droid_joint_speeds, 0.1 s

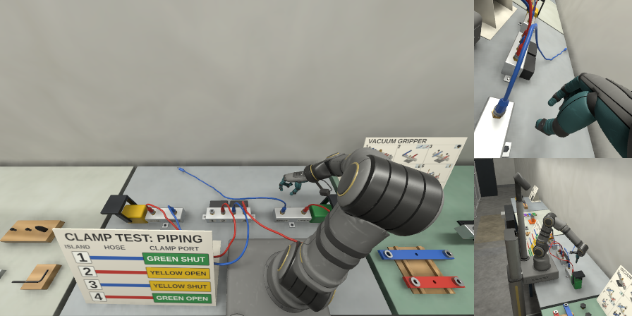R joints 35 10 4 125 41 66 -116, 346 -48 125, -15 10 -98, 44 90 3, 16, tips 13 19 105, 13 59 105, 6 36 62. Torso joints 580. Base. Camera 22 158 700, 66 0 -75, -1 -100 0

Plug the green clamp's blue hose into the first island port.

[0.00, -0.01, 0.00, 0.01, 0.00, 0.00, 0.00, 0.80, 0.000, 0.000, 0.000, 0.000, 0.000, 0.000, 0.000, 0.000, 0.000, 0.000, -0.003, 0.000, 0.00]
